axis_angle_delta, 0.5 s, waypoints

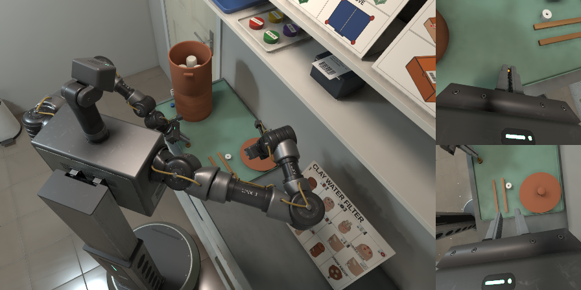R 367 -412 258, 30 40 -87, 81 -59 0, 26. L 463 -71 50, 26 -59 -77, -92 -40 0, 5. Base. Camera -368 -530 1317, 55 20 -81, 35 -94 1

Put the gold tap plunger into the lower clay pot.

right position: 0.0 0.0 0.0
left position: 0.0 0.0 2.6; gripper: 0.0
base: 0.0 0.0 0.0
